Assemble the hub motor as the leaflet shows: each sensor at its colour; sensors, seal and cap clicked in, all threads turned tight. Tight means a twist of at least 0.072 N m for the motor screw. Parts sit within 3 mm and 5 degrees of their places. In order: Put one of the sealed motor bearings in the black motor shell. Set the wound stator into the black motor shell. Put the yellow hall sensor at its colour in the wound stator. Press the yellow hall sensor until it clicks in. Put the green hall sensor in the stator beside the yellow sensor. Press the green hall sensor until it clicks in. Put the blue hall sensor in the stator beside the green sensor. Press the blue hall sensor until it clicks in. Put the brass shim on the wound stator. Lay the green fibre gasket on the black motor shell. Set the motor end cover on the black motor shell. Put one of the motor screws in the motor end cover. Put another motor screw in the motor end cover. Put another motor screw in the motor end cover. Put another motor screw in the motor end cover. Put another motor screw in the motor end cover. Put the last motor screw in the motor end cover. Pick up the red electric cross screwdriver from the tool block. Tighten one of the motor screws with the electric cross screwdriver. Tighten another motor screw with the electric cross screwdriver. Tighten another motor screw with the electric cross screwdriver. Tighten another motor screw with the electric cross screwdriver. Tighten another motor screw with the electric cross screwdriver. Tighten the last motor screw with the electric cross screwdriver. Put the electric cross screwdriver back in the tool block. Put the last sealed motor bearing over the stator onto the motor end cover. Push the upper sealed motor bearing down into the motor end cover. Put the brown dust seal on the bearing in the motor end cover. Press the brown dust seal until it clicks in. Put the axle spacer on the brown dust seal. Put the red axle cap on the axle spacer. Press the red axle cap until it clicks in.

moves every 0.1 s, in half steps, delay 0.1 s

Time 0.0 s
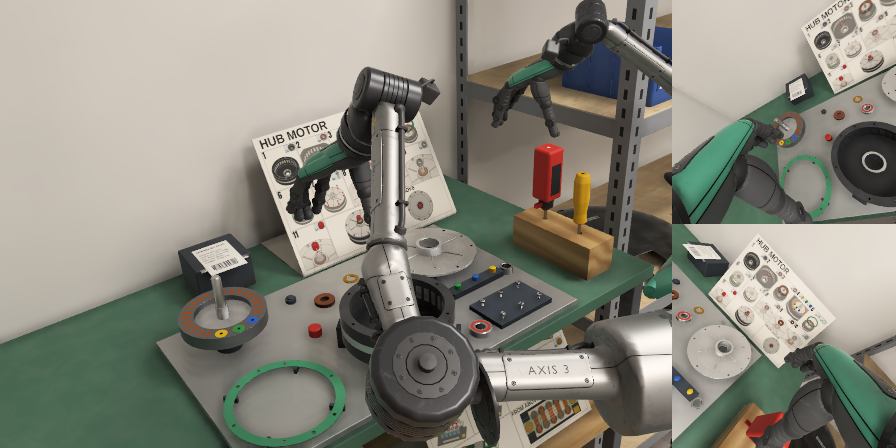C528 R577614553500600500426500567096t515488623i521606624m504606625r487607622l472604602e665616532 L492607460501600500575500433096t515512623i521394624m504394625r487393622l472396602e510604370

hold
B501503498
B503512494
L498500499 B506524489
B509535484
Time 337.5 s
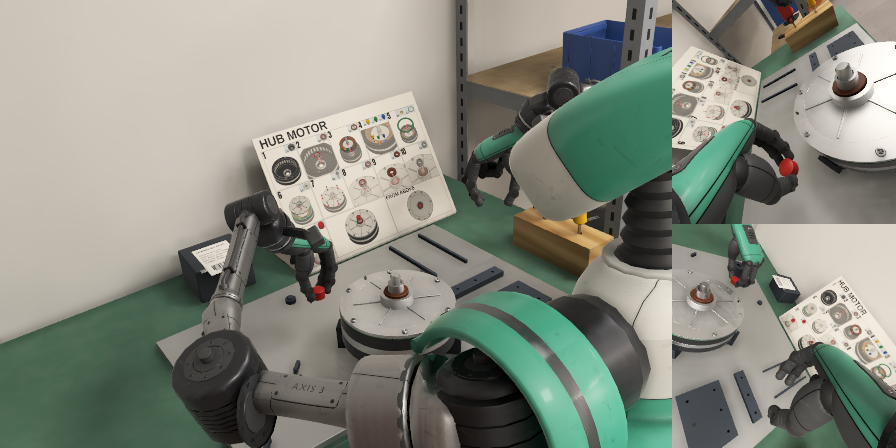C528 R557635521501600500406500535034t515522624i524571626m506571625r490540566l479539559e656612488 L482650493500600501441500419016t515469625i524437626m506438626r490459557l479459551e459620393

L591418468
L595438467498500499500i499505498r500499499l500499500
L592454467
L578472471
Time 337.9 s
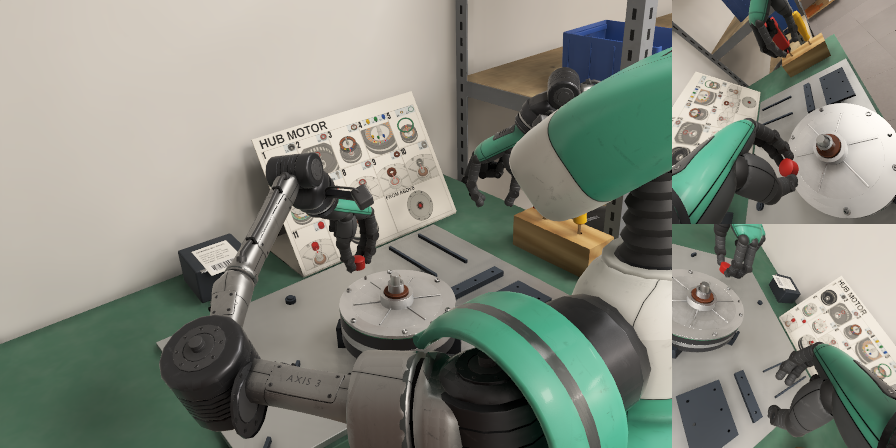C528 R557635521500600500406500535034t515522624i524571626m506571625r490540566l479539559e656612488 L500639486500600500442500419016t515469625i523437625m506438626r490458556l478458551e458615392

L562488478
L539508488
L518520494
L505516497
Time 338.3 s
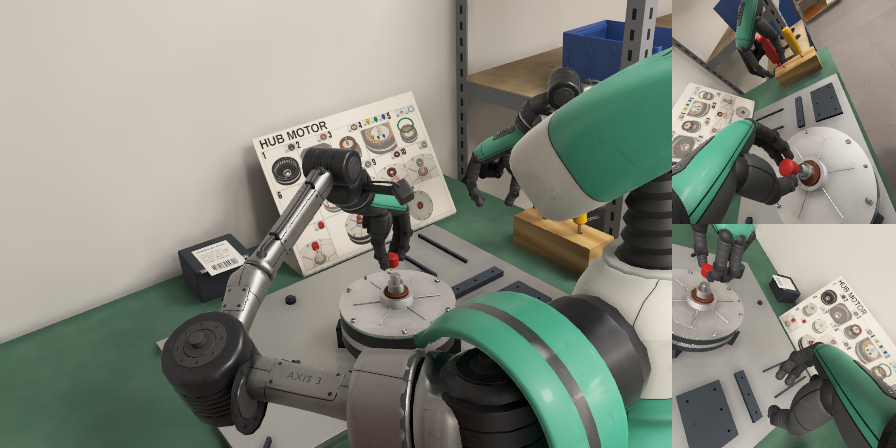C528 R557635521500600500406500535034t515522624i524571626m506571625r490540566l479539559e656612488 L509639483500600500442500419016t515469625i523437625m506438626r490458556l478458551e459615392

hold
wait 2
L500502500
L502506501
L504508501
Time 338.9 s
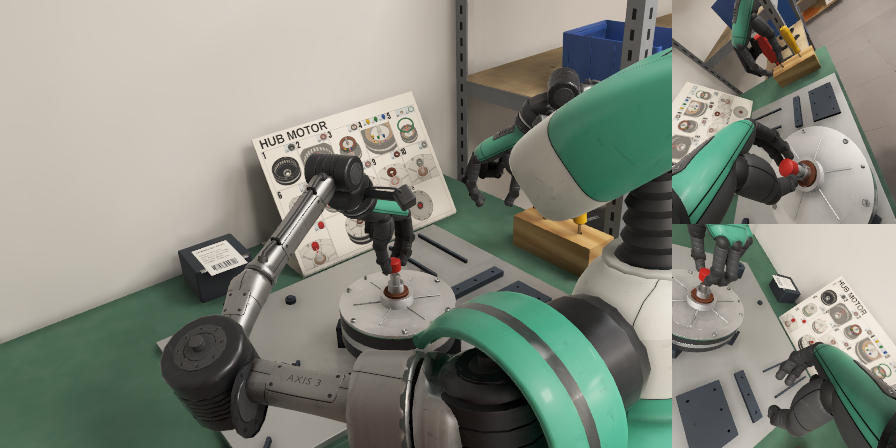C528 R557635521500600500406500535034t515522624i524571626m506571625r490540566l479539559e656612488 L509641483500600500442500419016t515469625i523437625m506438626r490458556l478458551e459616392

L504510501
L503510500
L500510500
L500510500e498494499
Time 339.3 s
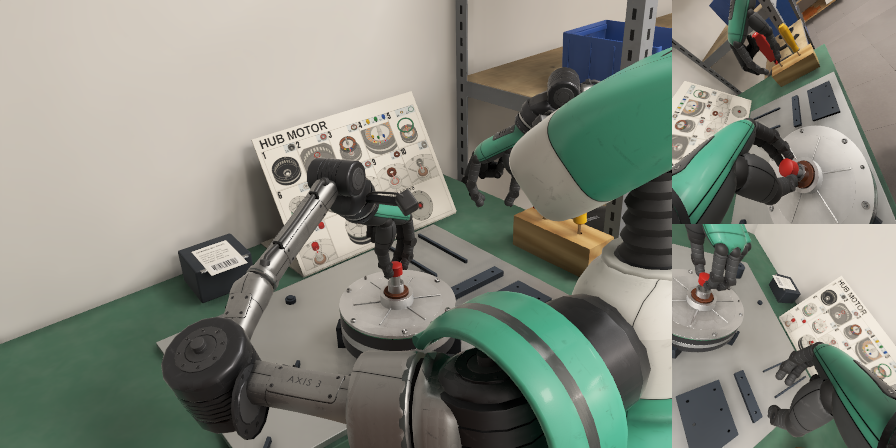C528 R557635521500600500406500535034t515522624i524571626m506571625r490540566l479539559e656612488 L510643483500600500441500419016t515469625i523437625m506438626r490458556l478458551e459617392

L500510500e498494499
L500510500e500502497
L500510500e500508497
L501510498
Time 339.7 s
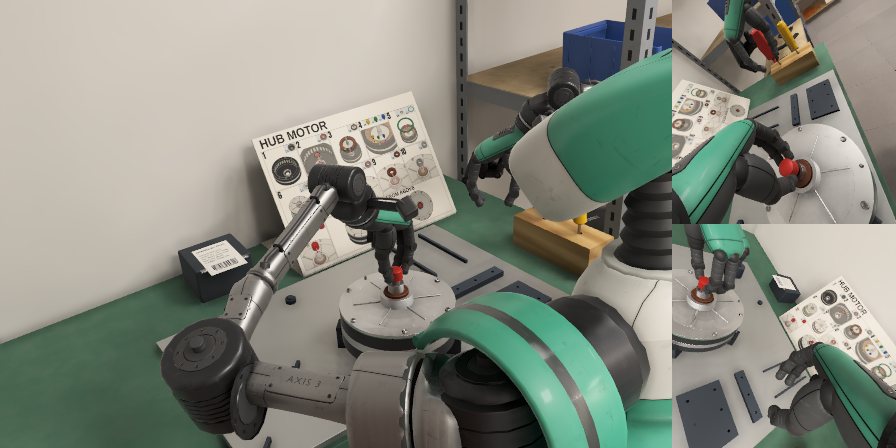C528 R557635521500600500406500535034t515522624i524571626m506571625r490540566l479539559e656612488 L510645484500600500442500419016t515469625i523437625m506438626r490458556l478458551e458617391

hold
L500500500
hold
L500500500
R500500500
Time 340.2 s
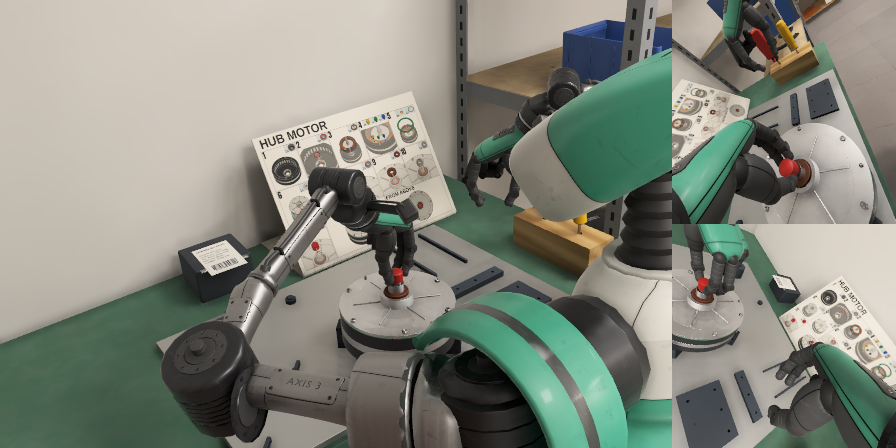C528 R557635521500600500406500535034t515522624i524571626m506571625r490540566l479539559e656612488 L510645484500600500442500419016t515469625i523437625m506438626r490458556l478458551e458617391

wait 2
Lt502491498i500503499m500505498
L500498500t501497500i500501500m500502500
Lt500501500i500499500m500499500
L500496500t499501500i500499500
L501490498t499502500i500498500m500498500
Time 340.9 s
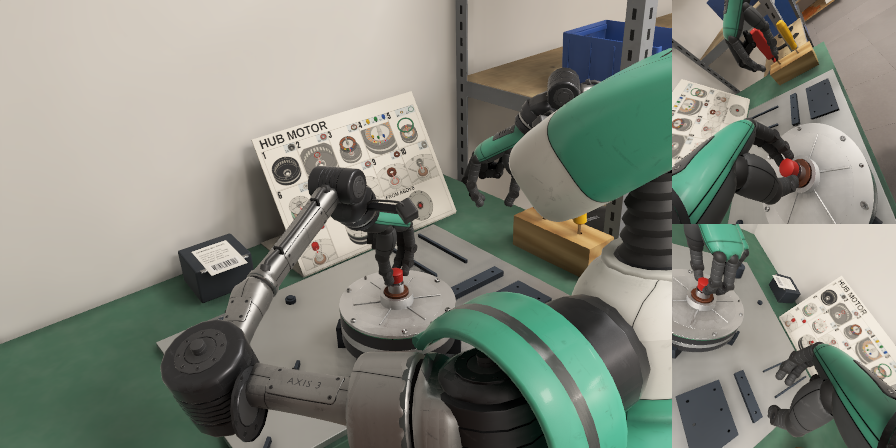C528 R557635521500600500406500535034t515522624i524571626m506571625r490540566l479539559e656612488 L510645484500600500441500419019t515471625i524436625m506437626r490458556l478458551e458617392

L501484498i500497500m500497500
L500482500t500506499i500494500m500494499r500501501l500501501
L500486500t500508499i500492500m500492499r500503503l500500503
L500492500t500506499i500494500r500501506l500501504
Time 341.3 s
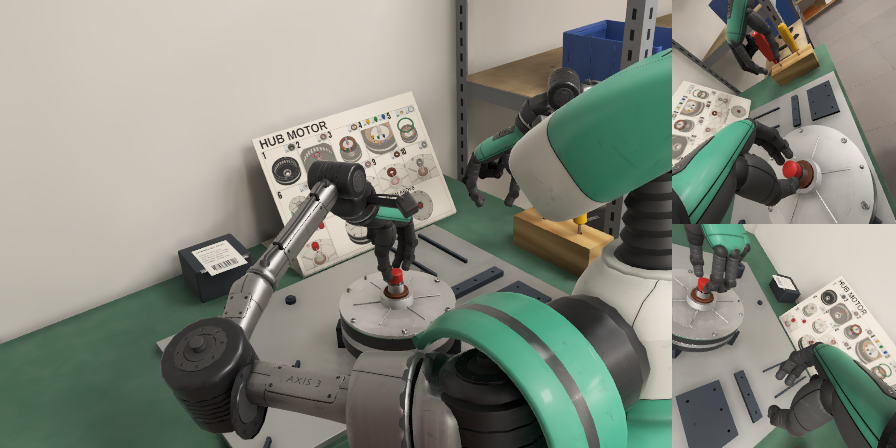C528 R557635521500600500406500535034t515522624i524571626m506571625r490540566l479539559e656612488 L510642483500600500441500419027t515474625i524432625m506432625r490458557l478459552e458616392

Li500498500r500501505l501503504
Ll501502505
Lr500500502
Lt500497500i500502500m500502500r500500504l500500503
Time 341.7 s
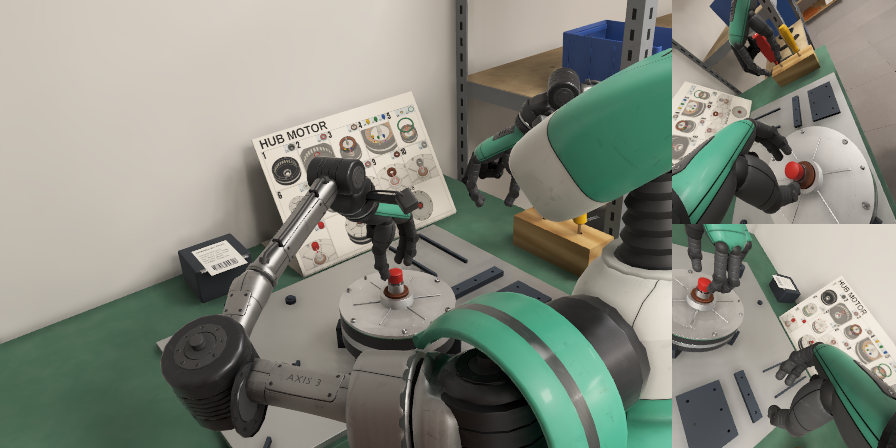C528 R557635521500600500406500535034t515522624i524571626m506571625r490540566l479539559e656612488 L510641483500600500441500419036t515479624i524428625m506428625r490460562l479461557e458615392

Lt500495500i500504500m500505500
hold
Lt500496500i500504500m500505500
Lt500496500i500504500m500505500
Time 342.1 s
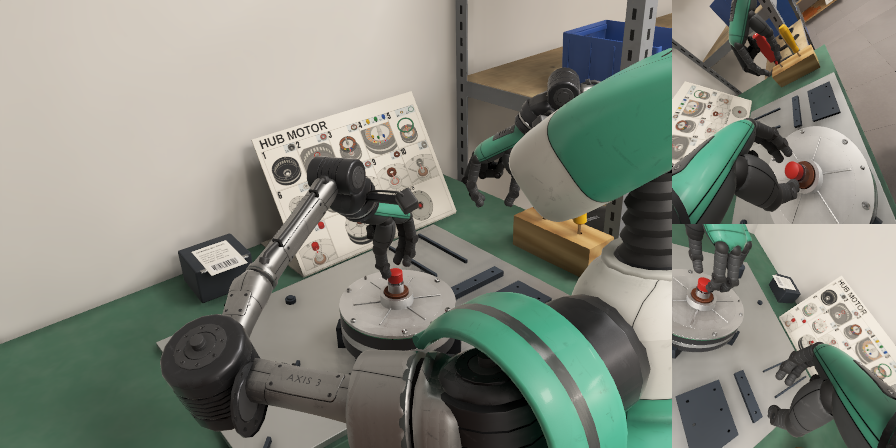C528 R557635521500600500406500535034t515522624i524571626m506571625r490540566l479539559e656612488 L510641484500600500441500419026t515474624i524432625m506433625r490460566l478461559e458615392

Li500504500m500505500
Lt500496500i500504500m500505500
Lt500496500i500504500m500505500
Lt500496500i500504500m500505500
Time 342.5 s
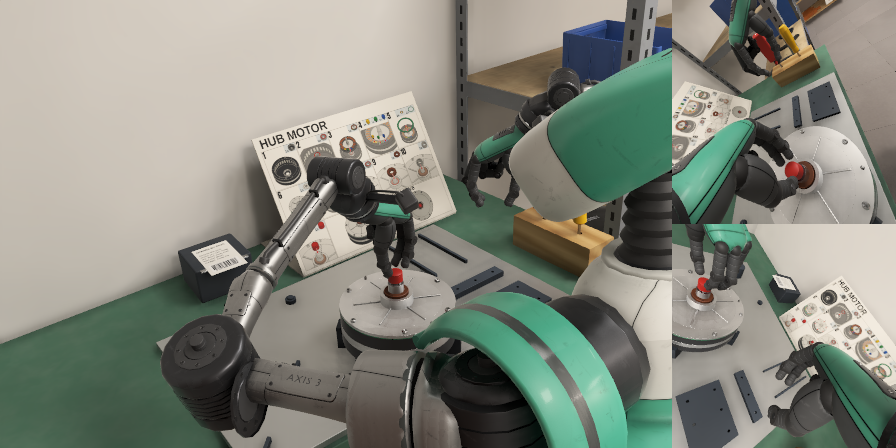C528 R557635521500600500406500535034t515522624i524571626m506571625r490540566l479539559e656612488 L510641484500600500441500419016t515469624i524437625m506439625r490460566l478461559e458615392

Lt500496500i500504500m500505500
Lt500496500i500504500m501500500
Lt500496500i500504500m500499500
Lt500496500i500505500
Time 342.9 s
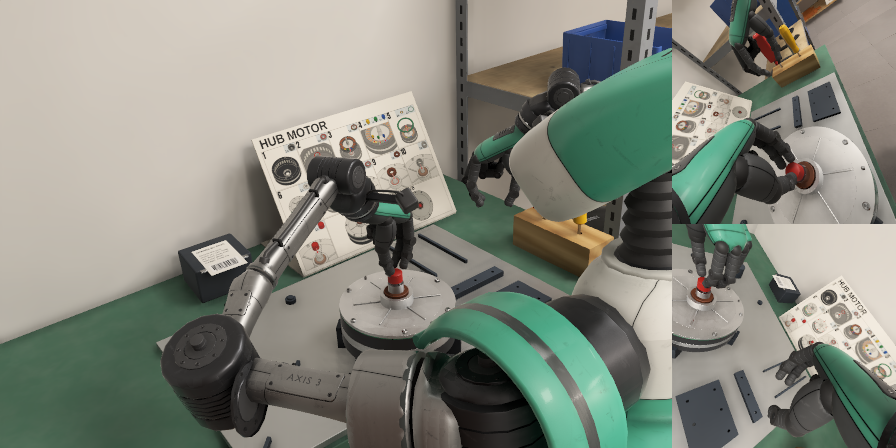C528 R557635521500600500406500535034t515522624i524571626m506571625r490540566l479539559e656612488 L510641484500600500441500419009t515465624i524441625m507441626r490460566l478461559e459615392

Lt500496500i500505500
L500504500t500496500i500505500
L500510500t500495500i499500500
L500516500t500499500i499501500m500501500
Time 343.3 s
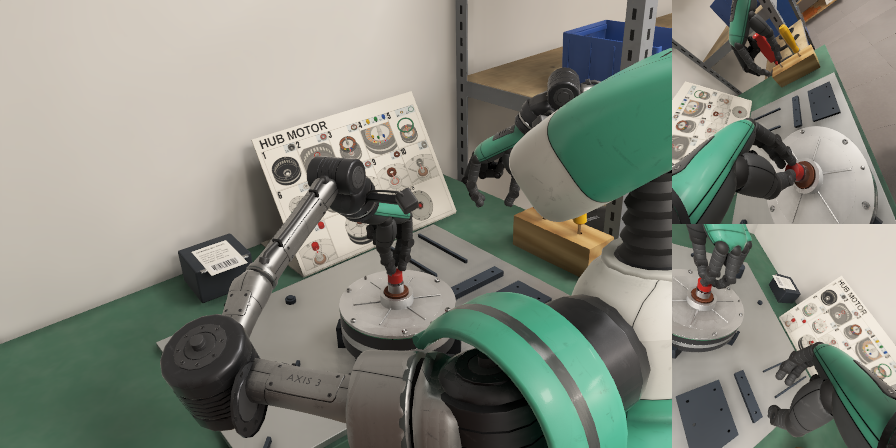C528 R557635521500600500406500535034t515522624i524571626m506571625r490540566l479539559e656612488 L510641484500600500442500419004t515462625i524446626m506440626r490460566l478461559e458616392

L498522499t501493497i499504498m500504498r500500499l501500499
L500524500r500499498l501500498
L499524502i499505498r500500497
L500526500r500500497l500499498
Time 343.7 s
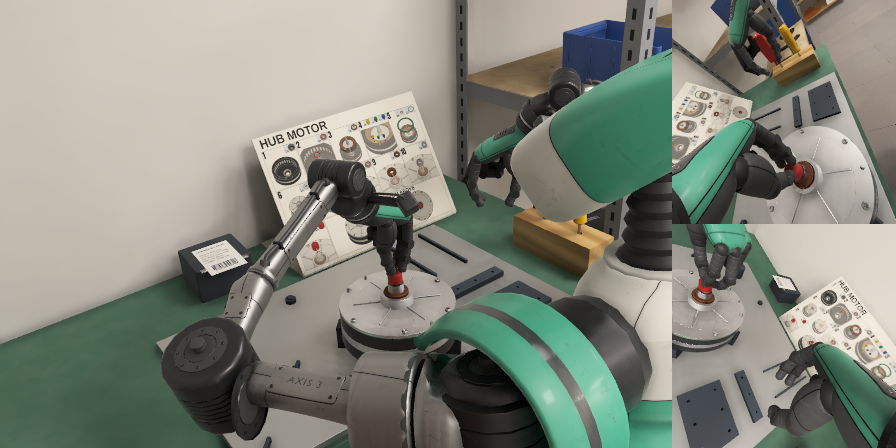C528 R557635520500600500406500535034t515522624i524571626m506571625r490540566l479539559e656612488 L510642484500600501442501419005t514463624i524446625m506440625r490460564l479461558e458616392

L498526499
L497528500
hold
L497530500
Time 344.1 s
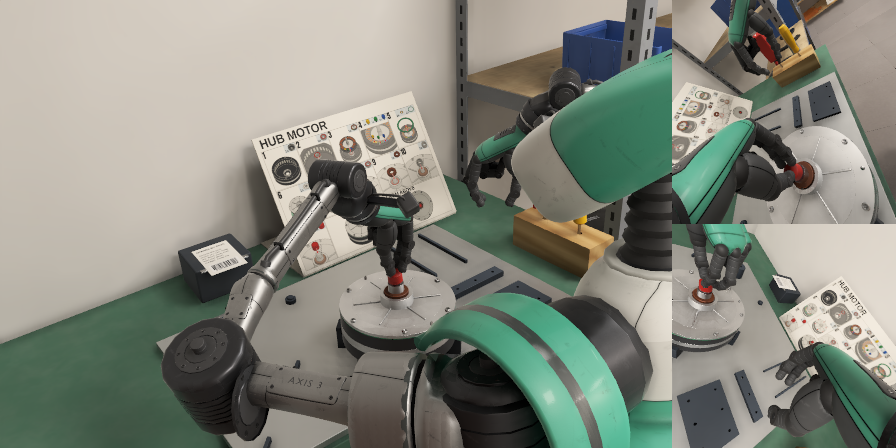C528 R557635520500600501406500535034t515522624i524571626m506571625r490540566l479539559e656612488 L510642483500600501442501419005t514463624i524446625m506440625r490460562l479460557e458616392

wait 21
L497534500
L497536500
L497540500
hold
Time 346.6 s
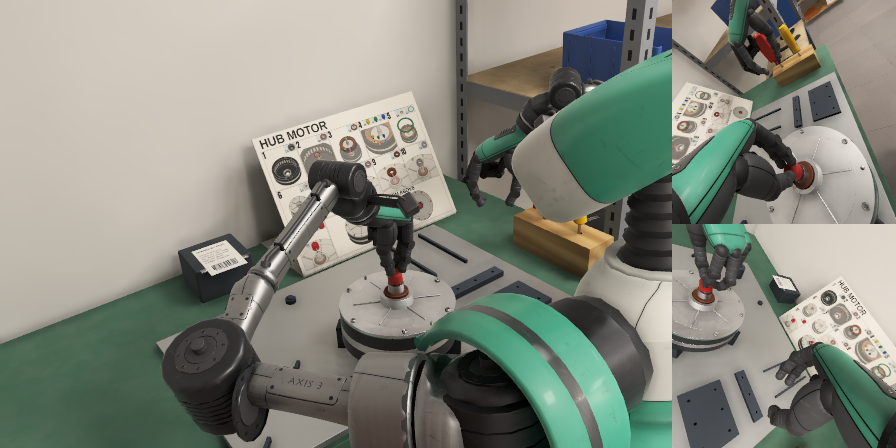C528 R557635520500600501406500535034t515522624i524571626m506571625r490540566l479539559e656612488 L510642483500600502442501419005t513463624i524446625m506440625r490460562l479460557e458616392

L497542500
hold
hold
hold
L497544500
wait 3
L499536502
L499528502493500499500
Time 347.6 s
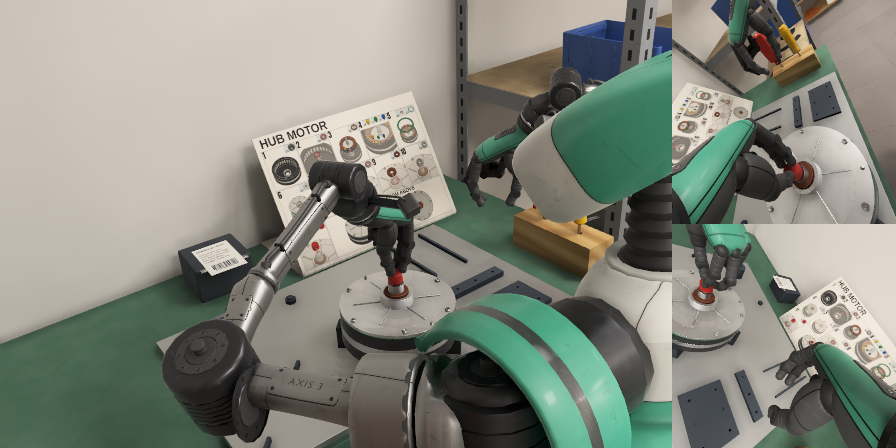C528 R557635520500600501406500535034t515522624i524571626m506571625r490540566l479539559e656612488 L510642483500600502442501419005t513463624i524446625m506440625r490460562l479460557e458616392

L496520502
L499512502
L501510506496500499500
L505510509
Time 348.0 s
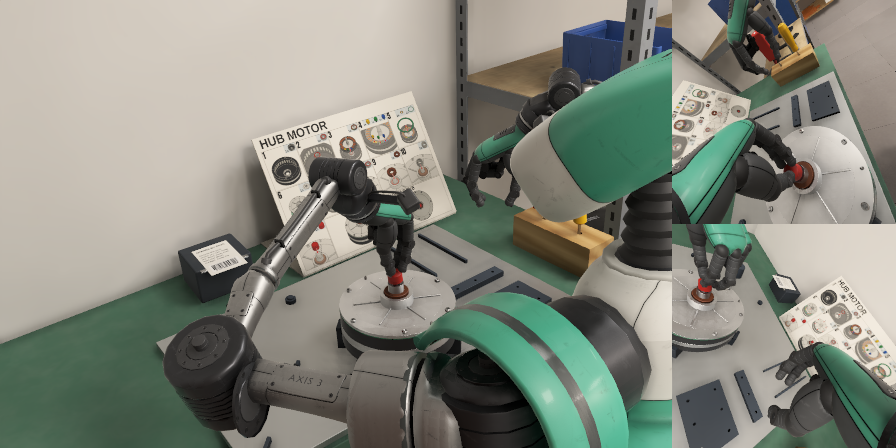C528 R557635520500600500406500535034t515522624i524571626m506571625r490540566l479539559e656612488 L510642484500600498442498419005t514464624i524446625m506441625r490460562l479460557e459616393

L504510508t502489497i499505499m500504499r500499499l500500499
Lt502490498i499503499
hold
hold
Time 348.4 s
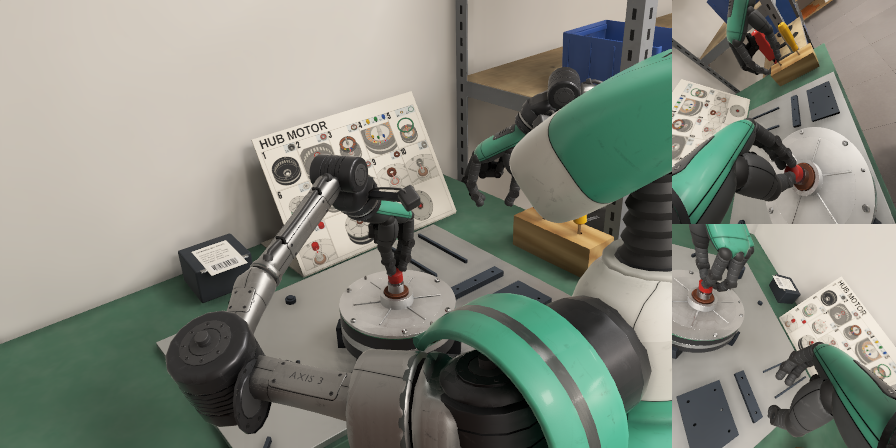C528 R557635520500600501406500535034t515522624i524571626m506571625r490540566l479539559e656612488 L510642484500600498442498419005t514465625i523448625m507442625r490459562l478460556e459616394

L502506507503500500500
L504502508506500499500
L505502507
Lt501490497i500501500
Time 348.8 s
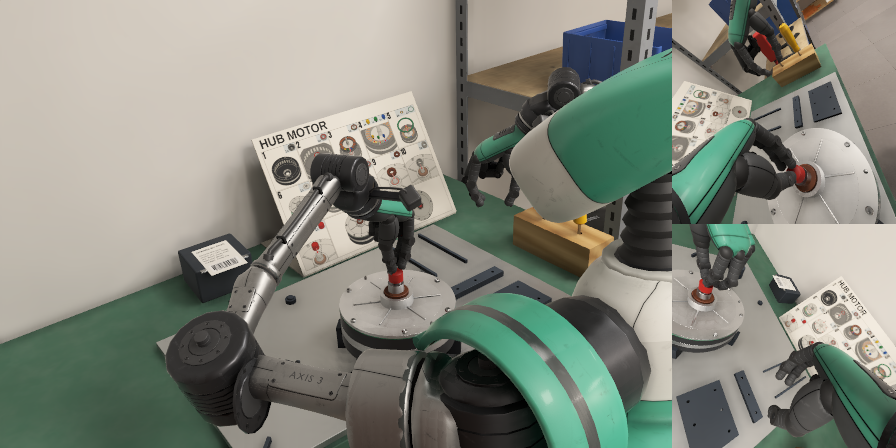C528 R557635520501600500406500535034t515522624i524571626m506571625r490540566l479539559e656612488 L511641485500600500442500419002t514464625i523450624m506444624r490459561l478460556e459616394

hold
hold
hold
hold
L500500503500500500500
